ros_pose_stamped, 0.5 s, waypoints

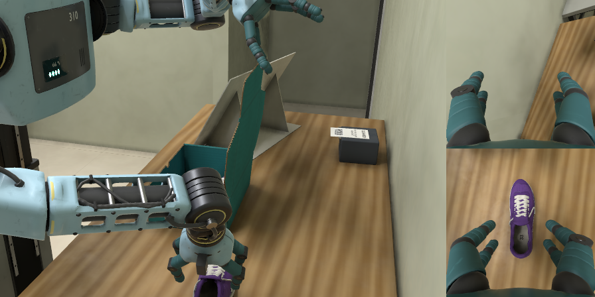R 463 -167 103, -11 44 -89, 99 14 -5, 78, tips 19 -47 131, 19 47 131, -19 48 131, -19 -48 131. L 545 85 458, 77 -33 -55, -64 -31 -71, 112, tips 19 66 131, 19 -66 131, -19 -66 131, -19 66 131. Base. Camera 671 -837 636, -24 88 -40, 96 27 1
right_pose: {position: {x: 0.4633, y: -0.1673, z: 0.1035}, orientation: {x: -0.643, y: -0.729, z: -0.135, w: 0.192}}
right_gripper: {position: 0.0779}
right_thumb: {thumb_x: 0.0186, thumb_y: -0.0469, thumb_z: 0.1312}
right_index: {index_x: 0.0186, index_y: 0.0472, index_z: 0.1309}
right_middle: {middle_x: -0.0186, middle_y: 0.0476, middle_z: 0.1312}
right_ring: {ring_x: -0.0186, ring_y: -0.0476, ring_z: 0.1312}
left_pose: {position: {x: 0.5449, y: 0.0846, z: 0.4577}, orientation: {x: -0.669, y: 0.571, z: -0.455, w: 0.140}}
left_gripper: {position: 0.1117}
left_thumb: {thumb_x: 0.0186, thumb_y: 0.0661, thumb_z: 0.1311}
left_index: {index_x: 0.0186, index_y: -0.0661, index_z: 0.1310}
left_middle: {middle_x: -0.0186, middle_y: -0.0661, middle_z: 0.1310}
left_ring: {ring_x: -0.0186, ring_y: 0.0661, ring_z: 0.1310}
base: {forward: 0.0000, left: 0.0000, turn_left: 0.000}

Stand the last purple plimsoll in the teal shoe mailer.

right_pose: {position: {x: 0.4609, y: -0.1517, z: 0.0393}, orientation: {x: -0.644, y: -0.728, z: -0.133, w: 0.193}}
right_gripper: {position: 0.0689}
right_thumb: {thumb_x: 0.0186, thumb_y: -0.0431, thumb_z: 0.1312}
right_index: {index_x: 0.0186, index_y: 0.0428, index_z: 0.1310}
right_middle: {middle_x: -0.0186, middle_y: 0.0427, middle_z: 0.1312}
right_ring: {ring_x: -0.0186, ring_y: -0.0427, ring_z: 0.1312}
left_pose: {position: {x: 0.5450, y: 0.0847, z: 0.4577}, orientation: {x: -0.670, y: 0.571, z: -0.454, w: 0.139}}
base: {forward: -0.0002, left: 0.0001, turn_left: 0.000}
